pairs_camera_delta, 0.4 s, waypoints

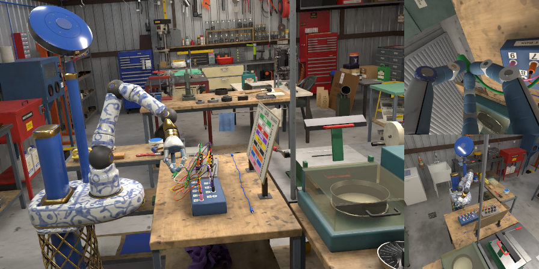R -108 151 1592, 16 92 -36, 75 13 65, 7, tips 0 -18 147, 9 0 143, -8 0 143. Base. Camera 1685, -7 -96 -27

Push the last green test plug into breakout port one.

position x=+18 y=-64 z=+76 rotation rx=+13.3 ry=+23.2 rz=-19.1 grip=+1 thumb thumb_x=+0 thumb_y=+1 thumb_z=+0 index index_x=-18 index_y=-4 index_z=-11 middle middle_x=+17 middle_y=-4 middle_z=-11
